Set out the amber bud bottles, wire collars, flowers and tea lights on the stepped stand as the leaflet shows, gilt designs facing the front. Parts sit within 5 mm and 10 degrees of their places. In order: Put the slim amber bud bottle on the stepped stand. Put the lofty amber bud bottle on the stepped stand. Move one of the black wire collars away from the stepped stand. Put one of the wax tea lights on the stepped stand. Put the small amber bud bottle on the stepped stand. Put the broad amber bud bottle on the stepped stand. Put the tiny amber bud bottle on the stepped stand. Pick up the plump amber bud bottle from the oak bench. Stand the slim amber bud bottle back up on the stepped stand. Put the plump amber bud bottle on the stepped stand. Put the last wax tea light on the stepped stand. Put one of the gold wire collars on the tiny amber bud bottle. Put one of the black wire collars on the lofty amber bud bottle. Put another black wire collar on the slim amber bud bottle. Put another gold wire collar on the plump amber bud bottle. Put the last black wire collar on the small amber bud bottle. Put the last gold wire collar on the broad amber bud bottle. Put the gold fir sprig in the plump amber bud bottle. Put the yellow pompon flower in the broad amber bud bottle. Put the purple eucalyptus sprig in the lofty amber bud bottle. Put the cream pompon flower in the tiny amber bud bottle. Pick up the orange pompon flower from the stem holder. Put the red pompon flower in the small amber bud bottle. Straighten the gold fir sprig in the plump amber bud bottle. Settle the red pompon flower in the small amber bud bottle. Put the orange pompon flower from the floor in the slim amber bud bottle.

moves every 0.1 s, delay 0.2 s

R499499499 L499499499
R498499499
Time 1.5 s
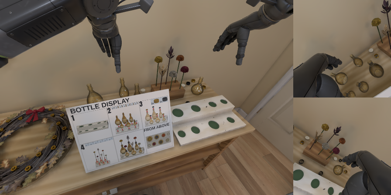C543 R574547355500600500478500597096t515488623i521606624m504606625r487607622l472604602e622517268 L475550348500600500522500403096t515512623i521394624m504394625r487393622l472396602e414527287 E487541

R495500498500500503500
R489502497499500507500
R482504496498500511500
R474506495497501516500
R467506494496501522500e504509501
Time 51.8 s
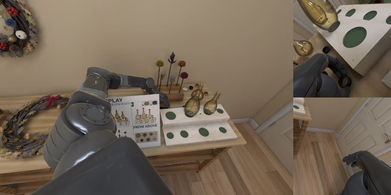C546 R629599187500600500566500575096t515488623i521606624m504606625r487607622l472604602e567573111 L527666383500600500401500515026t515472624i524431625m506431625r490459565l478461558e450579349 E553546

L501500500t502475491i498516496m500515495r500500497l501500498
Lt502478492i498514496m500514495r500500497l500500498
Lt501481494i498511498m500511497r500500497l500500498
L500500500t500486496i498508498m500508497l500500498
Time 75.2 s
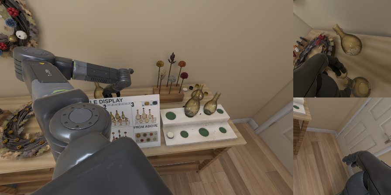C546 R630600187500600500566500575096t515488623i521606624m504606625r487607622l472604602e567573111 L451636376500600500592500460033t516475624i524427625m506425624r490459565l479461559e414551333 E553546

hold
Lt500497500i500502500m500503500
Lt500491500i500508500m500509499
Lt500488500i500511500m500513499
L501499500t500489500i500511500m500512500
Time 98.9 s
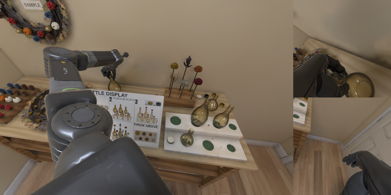C546 R630599187500600500566500575096t515488623i521606624m504606625r487607622l472604602e567573111 L439632424500600500579500439013t516466623i523439625m506436625r490459558l479459552e426556342 E553546

L526485483500505500500t501479491i499509496m500513494
L532485478500506500500t501476490i498511496m500514493
L539486473500507500500t502474489i498511496m500515493r500498499
L543487470500508500500t502473488i498512496m499516492
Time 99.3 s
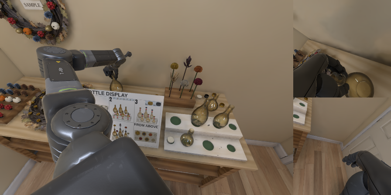C546 R630599187500600500566500575096t515488623i521606624m504606625r487607622l472604602e567573111 L446628420500600500576500435013t515466623i524440624m506436625r490459556l478458551e424554340 E553546

L547488468500509500500
L549489467499510500500i498510496
L550490466499510500500t502475489m500515493
L549490466499510500500t502477490i497509496
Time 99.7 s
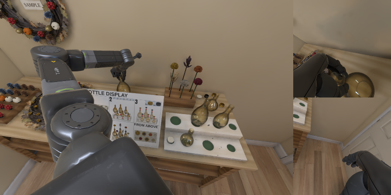C546 R630599187500600500566500575096t515488623i521606624m504606625r487607622l472604602e567573111 L462623408500600501569501427012t515465623i524441624m505436625r490457556l478458551e422553339 E553546

L549490465500510500500
L550491465500510500500t501478491i498509497m500514494
L549491466499509500500
L550490466499509500500t501477490m500515493
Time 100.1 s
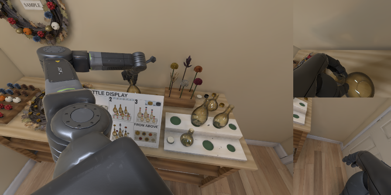C546 R630599187500600500566500575096t515488623i521606624m504606625r487607622l472604602e567573111 L482619394500600501558500418012t515466623i523440624m505436625r490457556l478458551e426554342 E553546

L550490466499510500500e531506516
L550490466500510500500e535504516
L549490466500510500500t501479491m500514493
L549491465499510500500
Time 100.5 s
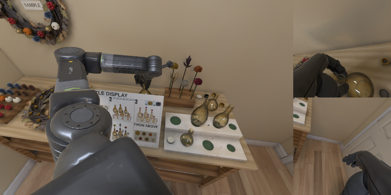C546 R629599187500600500566500575096t515488623i521606624m504606625r487607622l472604602e567573111 L501616380500600500546500411013t515465623i524440624m506436625r490457556l478458551e436558348 E553546

L548492466499509500500
L546493468500509500500
L543495470500509500500
L540498472500508500500e544503504
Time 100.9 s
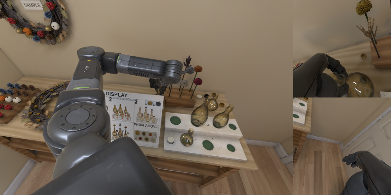C546 R629599187500600500566500575096t515488623i521606624m504606625r487607622l472604602e567573111 L521612366500600500534500406013t515466623i524440624m506436625r490457556l478458551e452560354 E553546

L535502475499507500500e538496503
L529504480499506500500e533492501
L521506485500504500500e523493501
L514505490500503500500e516495500
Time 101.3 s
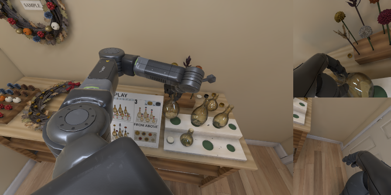C546 R629599187500600500566500575096t515488623i521606624m504606625r487607622l472604602e567573111 L537612354500600500523500403013t515466623i524440624m506436625r490457556l478458551e469561356 E553546

L508505494e512497499
L504503497
L501502499
L500500500500501499500
